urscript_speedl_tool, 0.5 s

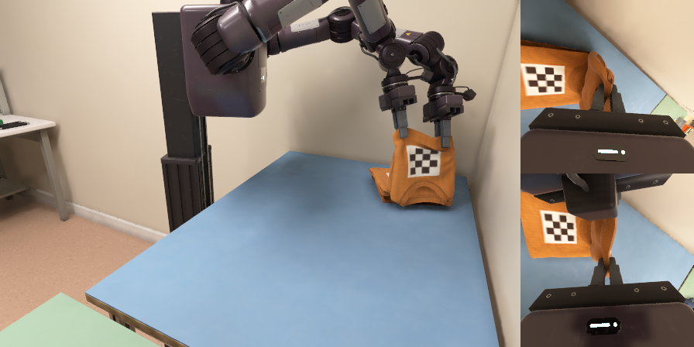R 391 224 854, 16 94 -31, 6 -32 -95, 7. L 501 249 839, -2 89 -45, 5 -45 -89, 10. Base. Camera 431, 0 37 93, 100 0 0

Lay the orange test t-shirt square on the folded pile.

speedl(in_tool([0.001, -0.006, -0.001, 0.04, 0.01, 0.01]), a=5) # right
rq_move(240) # right
speedl(in_tool([0.001, -0.007, -0.001, 0.04, 0.02, -0.01]), a=5) # left
rq_move(243) # left
set_base([0.000, 0.000, 0.000])
